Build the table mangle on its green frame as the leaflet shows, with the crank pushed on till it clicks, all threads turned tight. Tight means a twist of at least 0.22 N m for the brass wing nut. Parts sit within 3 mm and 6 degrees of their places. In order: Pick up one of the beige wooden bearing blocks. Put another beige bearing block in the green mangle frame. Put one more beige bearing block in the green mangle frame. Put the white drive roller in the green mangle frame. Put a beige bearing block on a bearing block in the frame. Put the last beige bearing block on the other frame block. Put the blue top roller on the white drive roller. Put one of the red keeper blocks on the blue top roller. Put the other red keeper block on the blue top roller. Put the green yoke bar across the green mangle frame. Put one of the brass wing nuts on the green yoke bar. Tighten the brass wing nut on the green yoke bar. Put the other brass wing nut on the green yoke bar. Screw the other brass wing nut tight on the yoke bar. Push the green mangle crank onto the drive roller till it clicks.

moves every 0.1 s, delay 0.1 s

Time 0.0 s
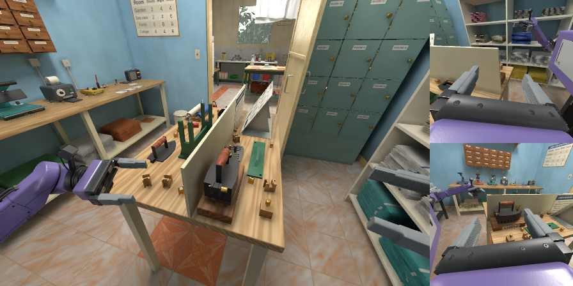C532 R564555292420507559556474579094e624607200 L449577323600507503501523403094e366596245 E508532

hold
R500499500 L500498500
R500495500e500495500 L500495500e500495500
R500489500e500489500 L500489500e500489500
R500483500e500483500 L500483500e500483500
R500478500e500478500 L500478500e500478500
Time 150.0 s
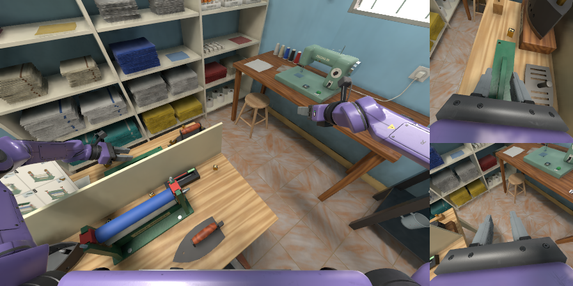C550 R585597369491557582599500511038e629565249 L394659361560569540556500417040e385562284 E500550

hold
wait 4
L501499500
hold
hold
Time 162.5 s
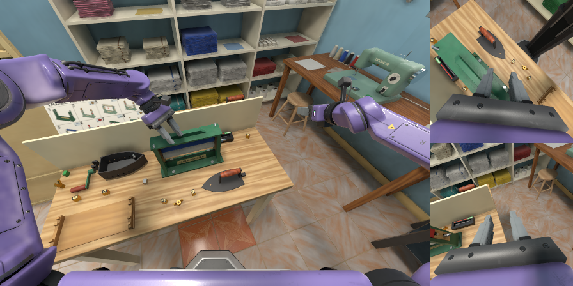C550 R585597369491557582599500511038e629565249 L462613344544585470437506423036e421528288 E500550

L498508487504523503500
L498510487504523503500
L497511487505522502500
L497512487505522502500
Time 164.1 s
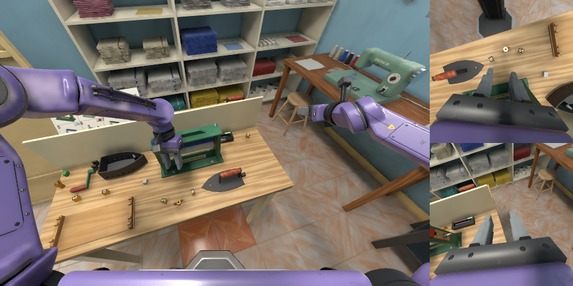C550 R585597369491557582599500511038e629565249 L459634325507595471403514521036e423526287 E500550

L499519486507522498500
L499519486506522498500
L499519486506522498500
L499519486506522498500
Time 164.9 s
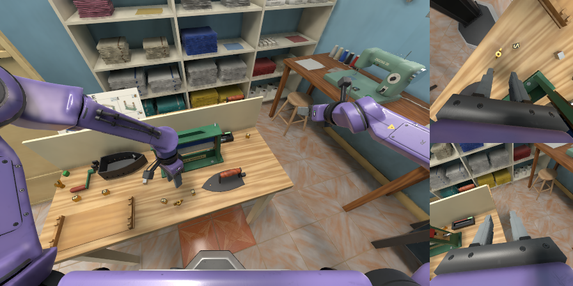C550 R585597369491557582599500511038e629565249 L459648315499599485431510572036e423527287 E500550

L500519487506522498500
L500519487506522498500
L499519486507522498500
L499518487507522498500e512501503
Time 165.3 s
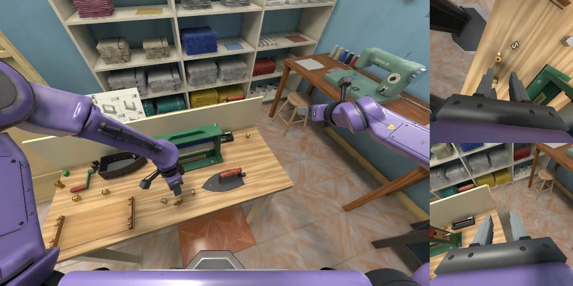C550 R585597368491557582599500511038e629565249 L459654311499600492450506586036e426527288 E500550

L500518487507521498500e515501503
L501516489505517499500
L501514491504513499500
L500509495
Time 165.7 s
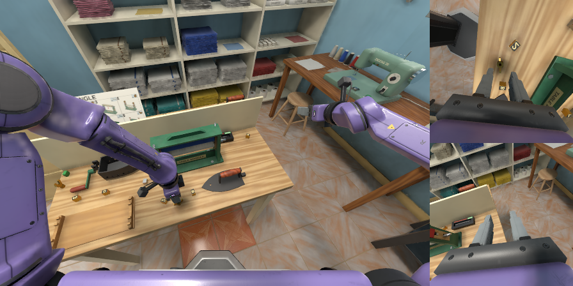C550 R585597369491557582599500511038e629565249 L459660308500600499470501595036e431528289 E500550

hold
hold
hold
hold
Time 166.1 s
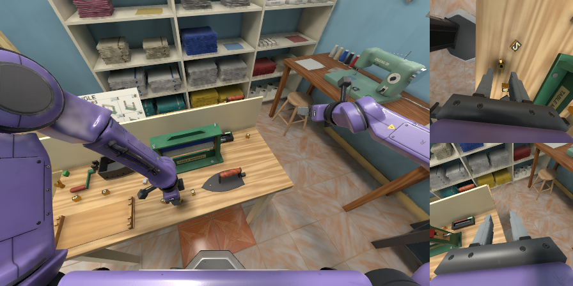C550 R585597369491557582599500511038e629565249 L459661307500600500472500596036e433528289 E500550

hold
L500510500
L500520500
L500528500
L500530501
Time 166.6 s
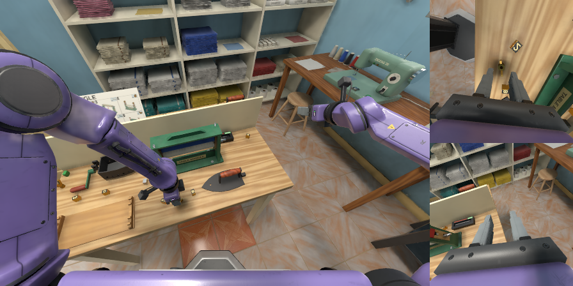C550 R585597369491557582599500511038e629565250 L459665307500600500472500596036e437531292 E500550

L500527501
L499522500
L500513500
hold
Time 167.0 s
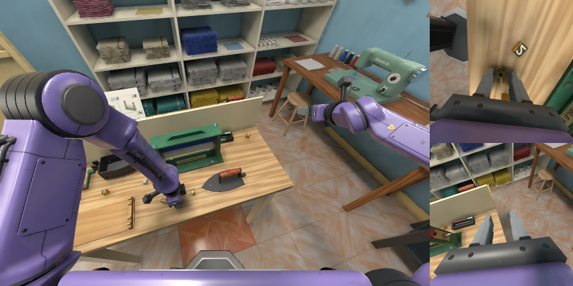C550 R585597368491557582599500511038e629565249 L458674307500600500472500596036e444537296 E500550

hold
hold
hold
L500500500500501500464
hold
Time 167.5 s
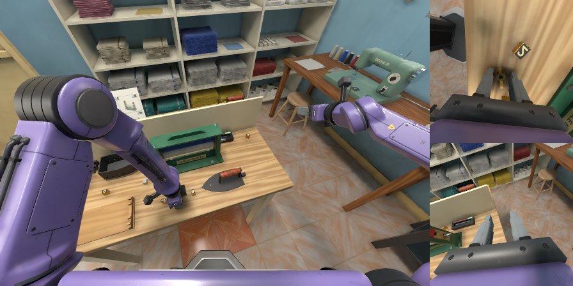C550 R585597369491557582599500511038e629565249 L459675307500600500472500596036e444538296 E500550

hold
hold
hold
hold
L500488500
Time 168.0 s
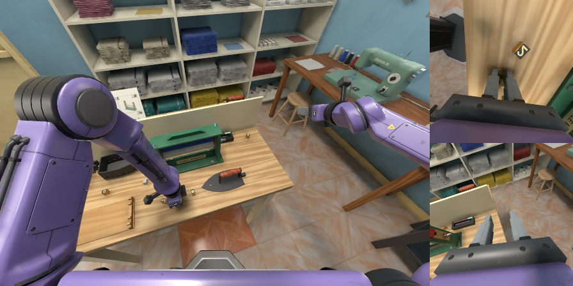C550 R585597369491557582599500511038e629565249 L459675307500600500473500596017e444538296 E500550

L499475501
L497460505500504500500
L494452510500509500500
L491449516500515500500
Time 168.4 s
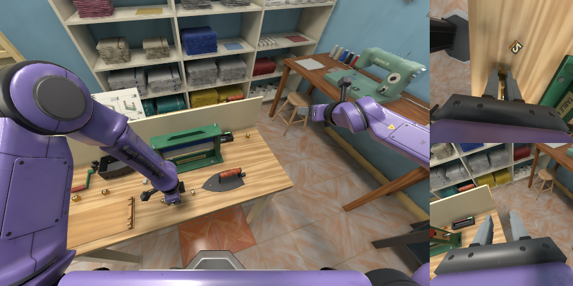C550 R585597369491557582599500511038e629565249 L457661309500600501479499598017e433530291 E500550

L489449520499518500500
L487450523499520500500
L487451525499521500500e447497476
L485451527500522500500
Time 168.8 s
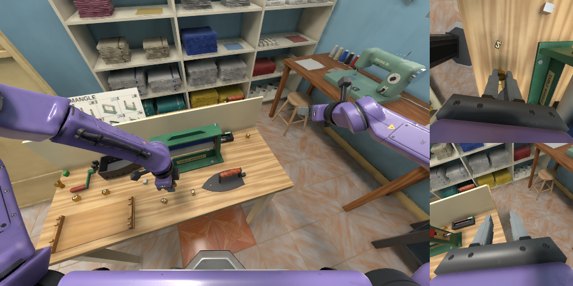C550 R585597368491557582599500511038e629565249 L454646316500600500499500600017e413526283 E500550

L483452528500522500500
L481453529500521500500
L480454530500521500500
L479456531500521500500
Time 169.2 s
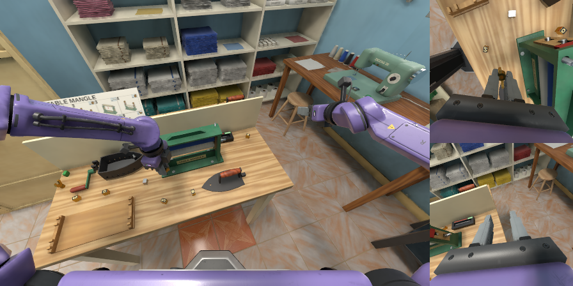C550 R585597369491557582599500511038e629565249 L448630326501600500524500597017e401526276 E500550

L480459532500521500500
L481466532500521501500
L483474533500520501500
L485484532500520500500
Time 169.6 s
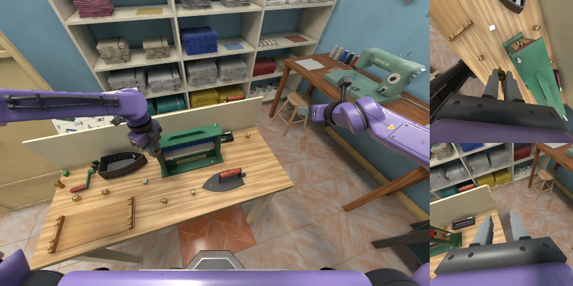C550 R585597369491557582599500511038e629565249 L441617337500600500548500588017e397529274 E500550

L487492530500518500500
L492501520501512500500e497513511
L496508510501506500500
L499508503
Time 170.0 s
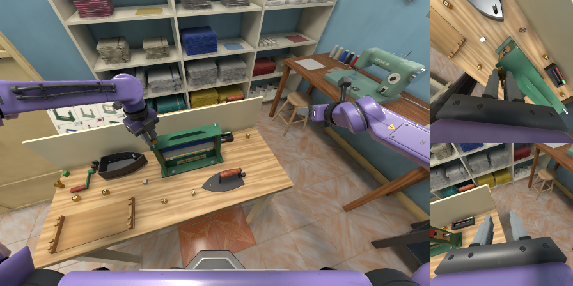C550 R585597368491557582599500511038e629565249 L438617345500600500562500579017e396533278 E500550

hold
hold
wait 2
L500501499
L499503499
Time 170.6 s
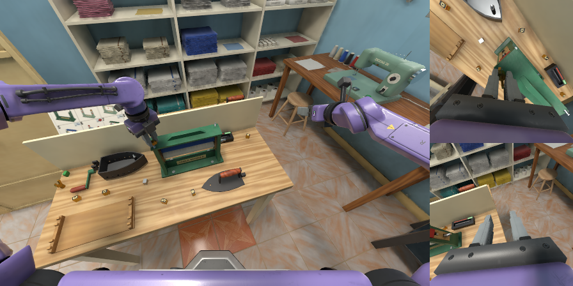C550 R585597368491557582599500511038e629565249 L438618345500600500562500579017e396534278 E500550

L499505499
L499506499
L500506500
L500506500
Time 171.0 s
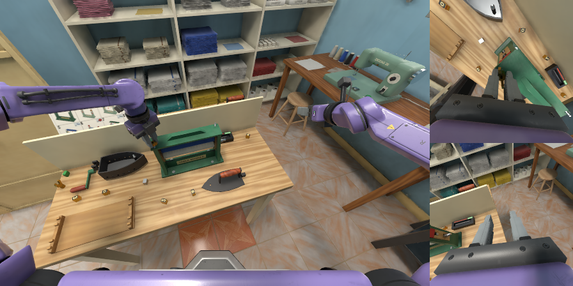C550 R585597369491557582599500511038e629565249 L438619345501600500562500579017e396534279 E500550

L500506500500500501500
L500506500
L500505500
hold
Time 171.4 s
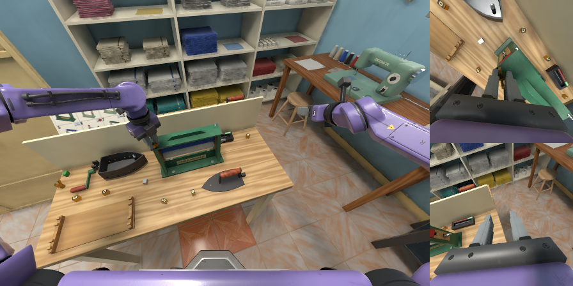C550 R585597369491557582599500511038e629565249 L438622345500600500562500579017e396535280 E500550

hold
hold
L499502500500522500500
L499502500500544500500
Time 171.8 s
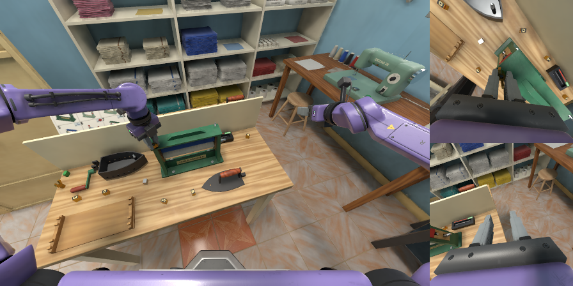C550 R585597369491557582599500511038e629565250 L438622345500600500562500578017e396535280 E500550

L499503500500561499500
L499502500500563499500e484522501
L499502500500545499500
L498502500500524500521
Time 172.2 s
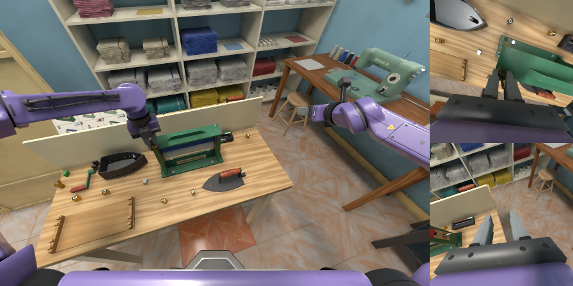C550 R585597369491557582599500511038e629565250 L438621345500600500597500523017e391541280 E500550

L496498500
L495492499
L497491492500496499500
L499495484500491500500
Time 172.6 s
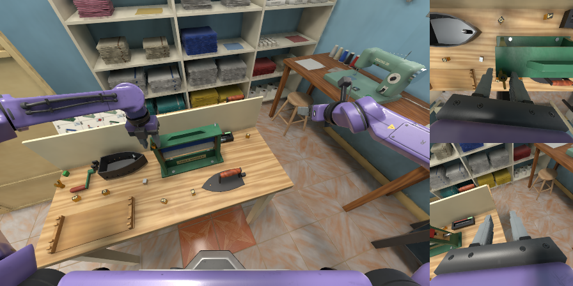C550 R585597368491557582599500511038e629565249 L436620344500600500599500512038e390541278 E500550

L495499479499487500500
L489500480500486500500
L482500487500486500500
L478501494500486500500
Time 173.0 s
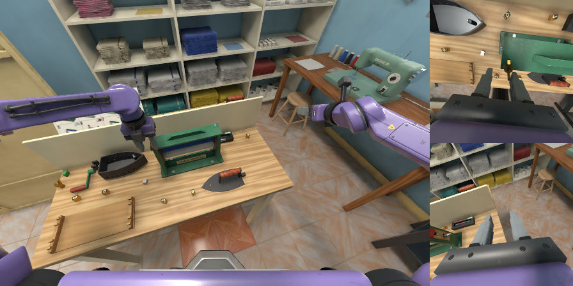C550 R585597369491557582599500511038e629565249 L434619338501600500596499527038e385540273 E500550

L479501504499486500500
L483501512499486500500e501502503
L488501517499486501500e505501508
L491501519500486501500
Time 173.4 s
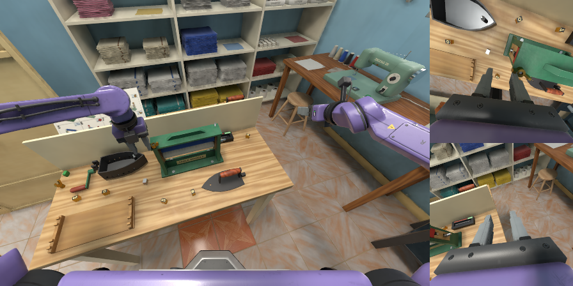C550 R585597369491557582599500511038e629565250 L429620340501600500591499541038e385540273 E500550

L499500520500486501500
L507500519500486500500
L516500513500486500500
L522500507500486500500
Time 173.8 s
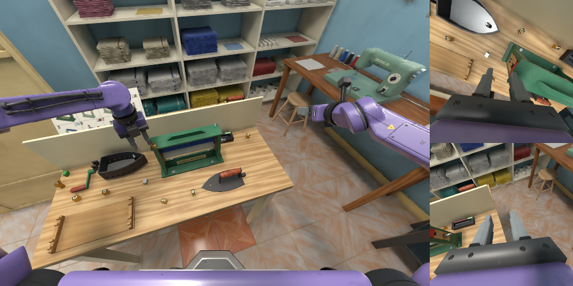C550 R585597369491557582599500511038e629565250 L429620347500600499582500557037e390539278 E500550

L523500497501486500500
L522500489501486500500
L521500483500486500500
L519499480500487500500
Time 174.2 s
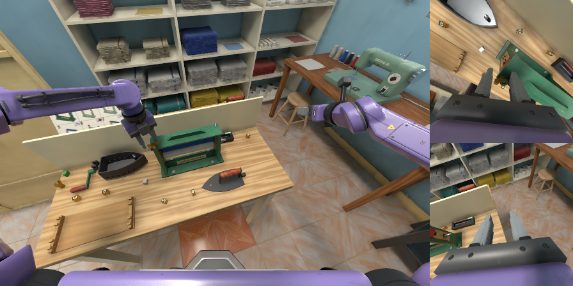C550 R585597368491557582599500511038e629565249 L435620345500600500573500569037e394535278 E500550

L514499477500487499500
L505499476500486499500
L494500478500486499500
L486501483499486500500
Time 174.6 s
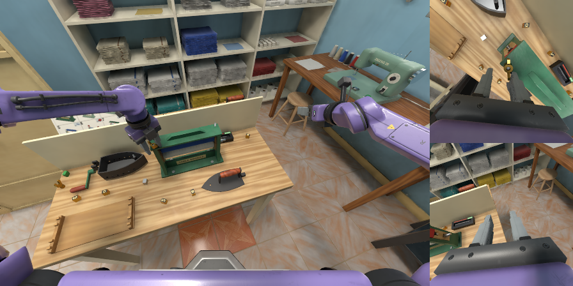C550 R585597369491557582599500511038e629565249 L439620338500600500560500580038e393532274 E500550

L481501492499487500500
L479500500499486500500e494502494
L479501506500486500500e495503497
L480501509500486501500e497502499
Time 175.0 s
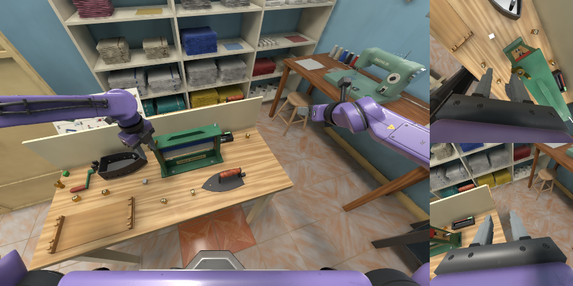C550 R585597369491557582599500511038e629565250 L434620336501600500547500588038e390532272 E500550

L485501515500486501500
L493500519500486501500
L504500521500486500500
L514500519500486500500
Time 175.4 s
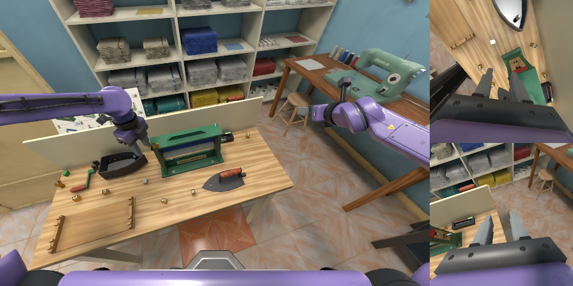C550 R585597369491557582599500511038e630565250 L430620340500600500531500595037e393532274 E500550

L520500512500486500500
L524500505500486500500
L526500499500486500500
L527500496500486500500
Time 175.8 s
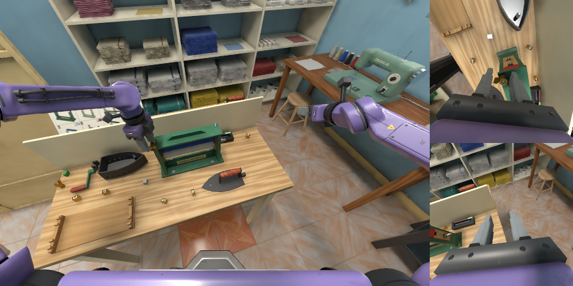C550 R585597368491557582599500511038e630565249 L436620344500600499515501599037e400529278 E500550

L524499490500486500500
L518499484500487500500
L508500479500487500500
L499501478500486500500
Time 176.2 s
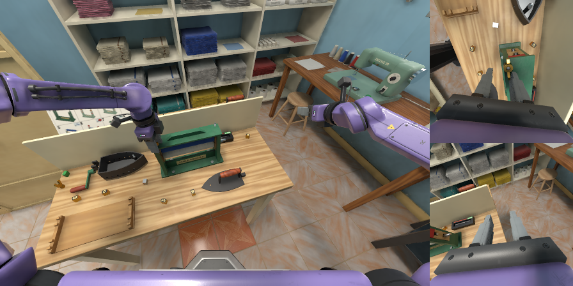C550 R585597368491557582599500511038e629565249 L444620340500600500496500600038e404525277 E500550

L491500482500486500500
L484500488500486500500e491497488
L479500492500486500500
L478500496500486500500
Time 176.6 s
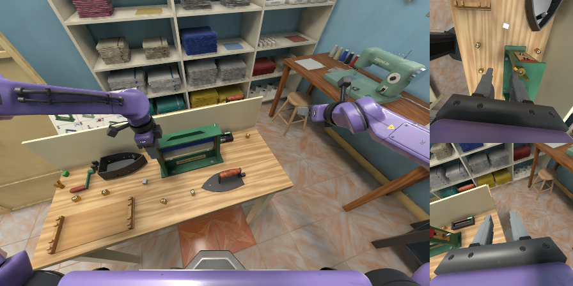C550 R585597369491557582599500511038e629565250 L441620335500600500482500598038e402523273 E500550

L479501503499486500500
L483500511499486500500
L491500518499486500500
L499501523500486501500
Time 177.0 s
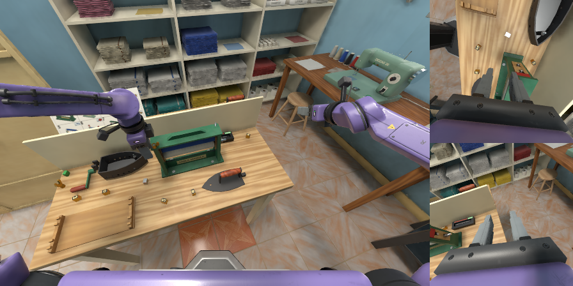C550 R585597369491557582599500511038e629565250 L435620337501600499466501594037e402523273 E500550

L508501523500486501500
L514502519501487500500
L513503511501491500500
L509504505501495500496
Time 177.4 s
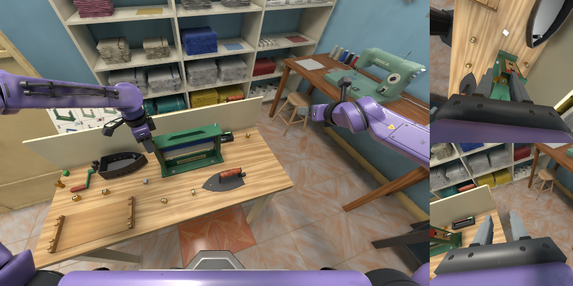C550 R585597368491557582599500511038e630565249 L438621343500600500450501587038e408524277 E500550

L503505502
L500506501500500500492
L497505503
L497504504
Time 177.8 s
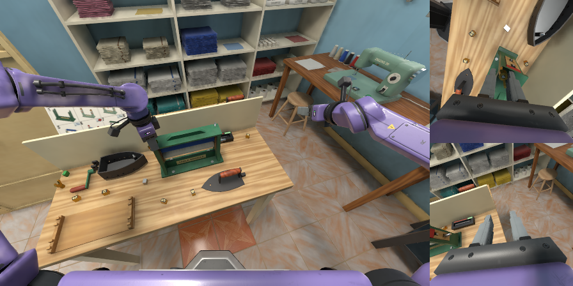C550 R585597369491557582599500511038e629565249 L438622344500600500449500586025e409524279 E500550

hold
hold
hold
L499500500500500500474
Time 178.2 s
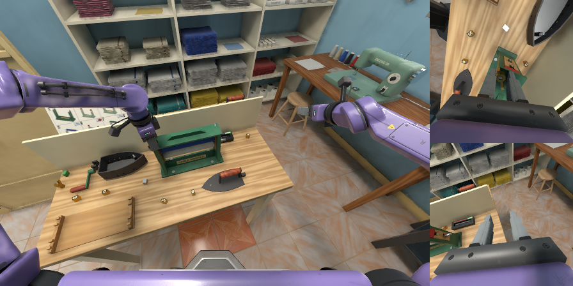C550 R585597368491557582599500511038e629565249 L438623345500600500449500586025e409525279 E500550

L499500500
hold
hold
hold
hold
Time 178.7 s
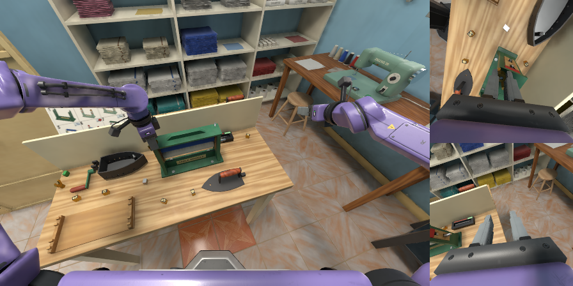C550 R585597369491557582599500511038e629565250 L438623345500600499449500586016e409525280 E500550

L499500501500516500500
L499500501500532500500
L499500501500545500500
L499500501500549499500e477516501
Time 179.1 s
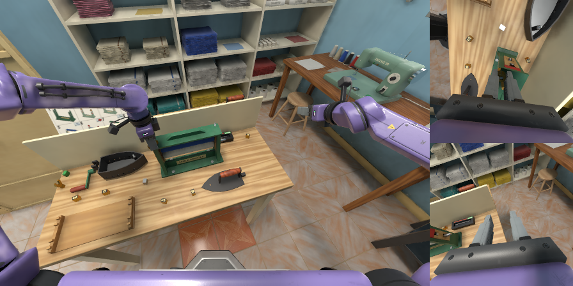C550 R585597369491557582599500511038e629565250 L438623345500600499475501597016e405527280 E500550

L499500501500550499500
L499500501500549499500
L498500501501543499500
L498500501501535500500
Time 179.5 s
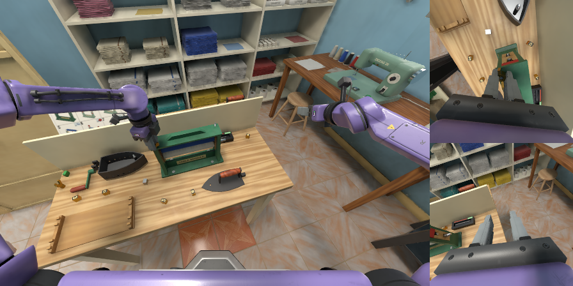C550 R585597369491557582599500511038e629565250 L438623345500600499531501595016e399532280 E500550

L498500501501526500500
L499500501500521500500
L499500501500517500500e493508500
L499500501500516500500
